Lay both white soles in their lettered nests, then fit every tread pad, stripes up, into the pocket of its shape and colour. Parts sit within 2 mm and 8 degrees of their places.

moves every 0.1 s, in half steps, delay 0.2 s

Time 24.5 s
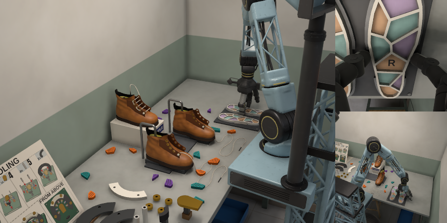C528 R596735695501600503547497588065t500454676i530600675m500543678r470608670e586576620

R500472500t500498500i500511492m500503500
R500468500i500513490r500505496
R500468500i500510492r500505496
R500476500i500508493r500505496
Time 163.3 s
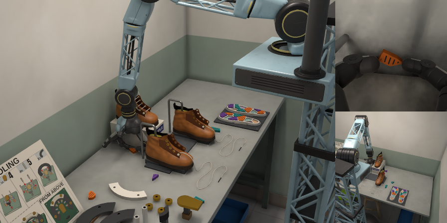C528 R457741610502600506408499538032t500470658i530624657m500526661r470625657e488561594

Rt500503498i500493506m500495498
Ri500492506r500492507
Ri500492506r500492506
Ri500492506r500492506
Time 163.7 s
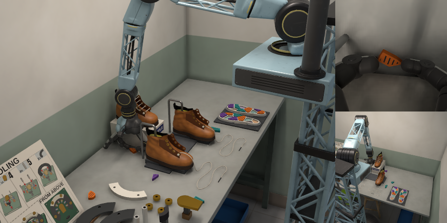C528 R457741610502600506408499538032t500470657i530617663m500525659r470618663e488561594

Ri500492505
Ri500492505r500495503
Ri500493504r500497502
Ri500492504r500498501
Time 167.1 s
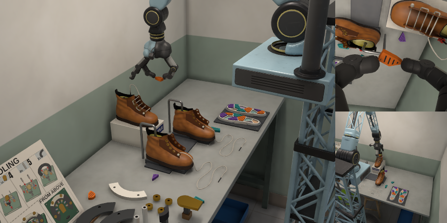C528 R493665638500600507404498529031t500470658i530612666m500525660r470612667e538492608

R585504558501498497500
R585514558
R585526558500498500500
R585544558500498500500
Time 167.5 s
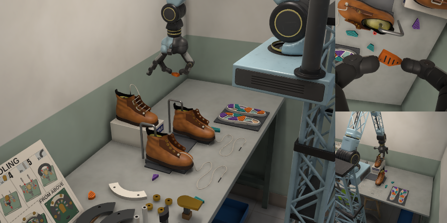C528 R511666650501600507404499527031t500470658i530612666m500525660r470612667e547491618

R585558558500498500500
R583572559500496500500
R583582559
R585590558500498500500
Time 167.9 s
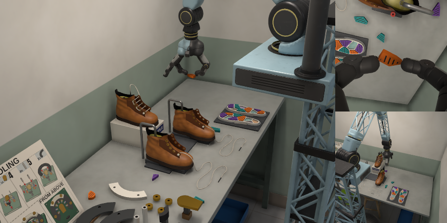C528 R529676662500600507403499526031t500470658i530612666m500525660r470612667e551498635

R585594558500498500500
R585598558
R585600558501498502500
R585598558
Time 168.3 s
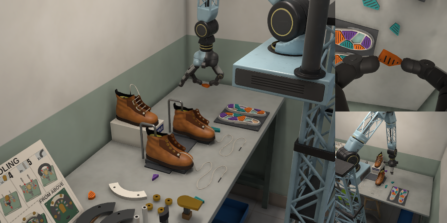C528 R546695675500600506403499524031t500470658i530612666m500525660r470612667e554514656

R587594557500498500500
R585588558502496499500
R582580557
R574568551
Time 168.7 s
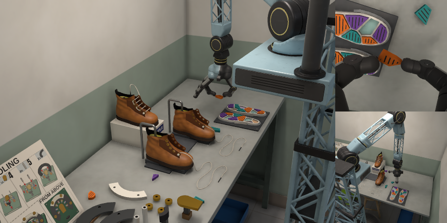C528 R564716687500600505403499522031t500470658i530612666m500525660r470612667e564534675

R564554542500498500500
R543538529
R522524515
R506512503
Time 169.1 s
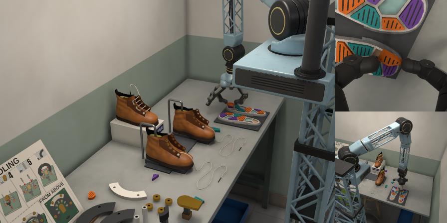C528 R579730697500600505402499520031t500470658i530612666m500525660r470612667e576546685

hold
hold
R500504500
R499506503
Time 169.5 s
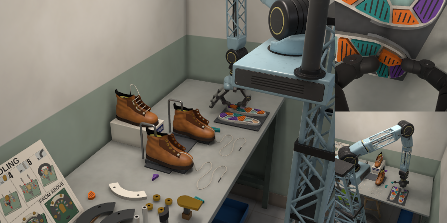C528 R580732698500600506402498520031t500470658i530612666m500525660r470612667e576548685

R501506502
hold
R501502497
R499500498
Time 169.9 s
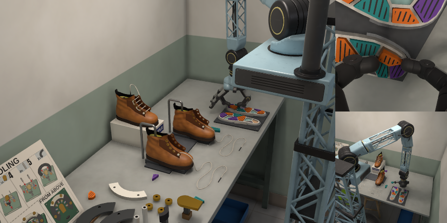C528 R581733698500600506402499520031t500470658i530612666m500525660r470612667e576549686

hold
hold
hold
R500502500
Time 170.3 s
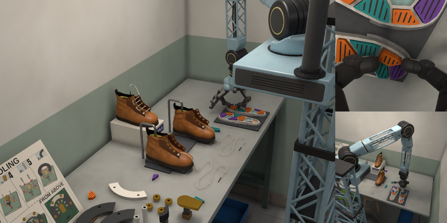C528 R580733698500600506402499520031t500470658i530612666m500525660r470612667e576549686

R500504500
R500506500
R500506500
R500506500
R500504500
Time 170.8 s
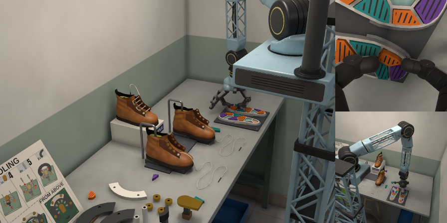C528 R580734698500600506402499520031t500470658i530612666m500525660r470612667e576550686

R500504500
hold
hold
hold
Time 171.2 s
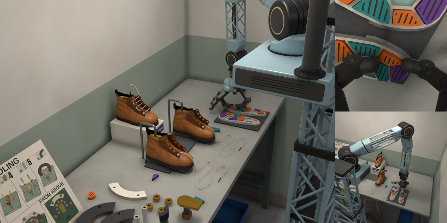C528 R580735698500600506402499520031t500470658i530612666m500525660r470612667e575551686

R500502500t500501499i500501500m500498500
Ri500501500m500499500
Rt500499500i500499500m500501500
hold
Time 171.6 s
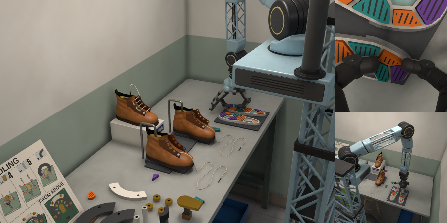C528 R580736698500600506402499520031t500470658i530613666m500525660r470612667e575551686

Rt500498501i500499500m500501500
R500498500m500502500
R500492500t500495501m500504500
R500484500t500495500
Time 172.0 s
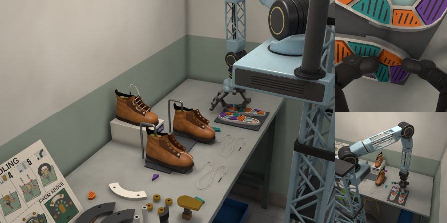C528 R580736698500600506402499520033t500470658i530611667m500526660r470612667e575551686

R493474499500506500500t500498500i500506496m500503500r500506496
R479468500500516500500i500508494r500509493
R450472500500536500500t500501500i500509494m500501500r500509493
R420480503499560503500i500507495r500507494
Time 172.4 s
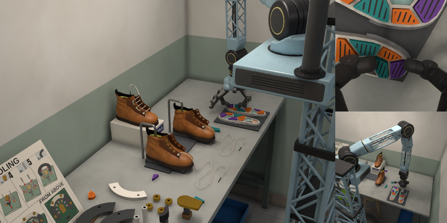C528 R579732698500600506403499523040t500466658i530614665m500530660r470616664e575546684

R393490500499580503500i500505496
R381496495498592501500
R374498487498596501500i500503497
R376500482499596503500r500501499
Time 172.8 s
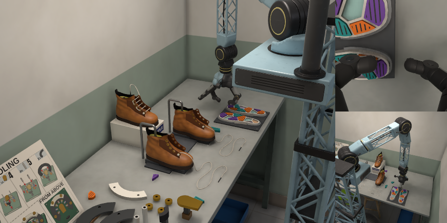C528 R562728699501600505424498565040t500467658i530622659m500530660r470623658e560544678

R379500476500596504500
R382500472502596503500
R385500465501594502500
R388500459501592502500
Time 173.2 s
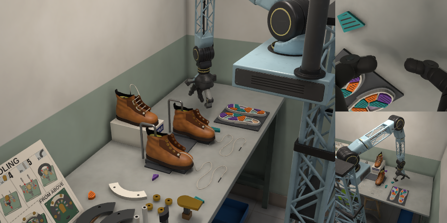C528 R536728694503600503486498599040t500467658i530622659m500530660r470624657e539546666

R396500457501588502500
R403502453501584502500
R406508449503582501500
R405516445503582501500
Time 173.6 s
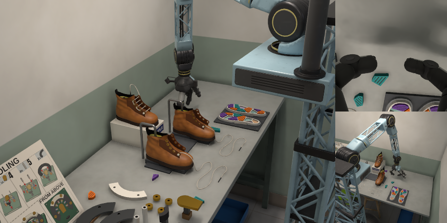C528 R514728686504600501550497586040t500467658i530622659m500530660r470625657e517549648

R406522438503580501500
R409528434503574501500
R416530435503564501500
R437528448501542502500
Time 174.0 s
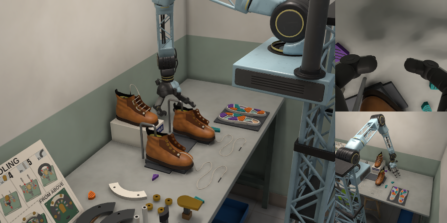C528 R494732674504600501590496543040t500467658i530622659m500530660r470625657e499558625

R458522466501522502500
R477514483
R483506486
R490502490
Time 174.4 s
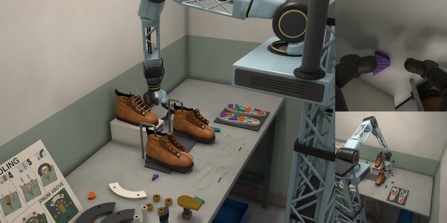C528 R482737665504600501599496516040t500467658i530622659m500530660r470625657e492565613

R494502494
hold
hold
hold
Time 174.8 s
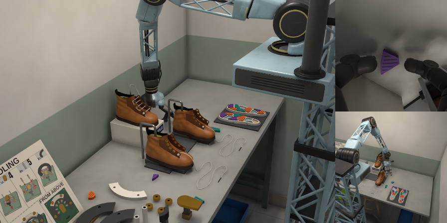C528 R480738663504600501599496517040t500467658i530622659m500530660r470625657e492565612

R500508500t500503500i500503497m500497500
R500514500t500506500m500495500
R500514500m500495500
R500508500i500503497m500495500
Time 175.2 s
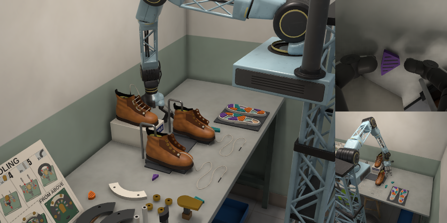C528 R480739663504600501599496517036t500469658i530622660m500528660r470625657e492567613

Rt500503500m500495500
Rt500503500m500495500
Rt500503500m500495500
Rt500504500m500495500
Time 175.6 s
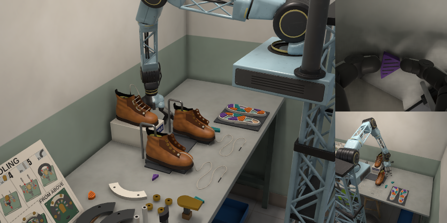C528 R480741663503600501599496517026t500473658i530621660m500522660r470625657e492568613

Rt500500499m500498500
Rt500501498i500503498m500497498r500499501
Rt500502498i500499501m500495497r500493506
Ri500495504
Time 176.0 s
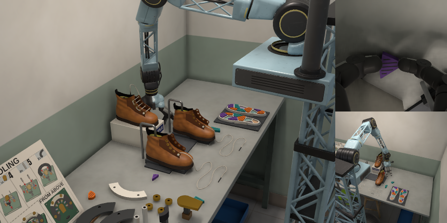C528 R480740663503600501599496517023t500474658i530622660m500520661r470624657e492567613

Rt500504499i500492506m500494498r500492506
Ri500492506r500492506
Ri500492506r500492506
Rt500504498i500492505r500492505
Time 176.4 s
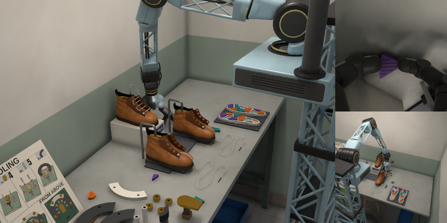C528 R480741663503600501599496517022t500474658i530615665m500520660r470616664e492568613

R501500502t500503498i500493504r500492505
R504496503i500497502m500495498r500493504
R506492506t500503499i500497502m500496498
R510486510i500499500r500499500
